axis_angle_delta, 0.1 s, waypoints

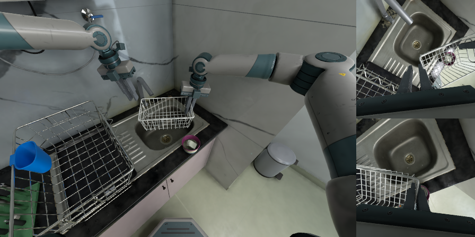R 640 -51 1062, 1 17 -98, 10 -98 -17, 5. L 632 213 1161, 8 -18 -98, -14 -98 17, 18. Base. Head 0 46. Camera 138 1 1530, 69 0 -72, 0 -100 0

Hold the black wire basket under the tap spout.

right position: 3.5 -1.0 4.7; rotation: 0.16 -0.93 0.34 5.9; gripper: 0.0
left position: 1.1 2.0 0.6; rotation: -0.05 -0.70 -0.71 12.0
base: 0.0 0.0 0.0
head: -0.1 0.0
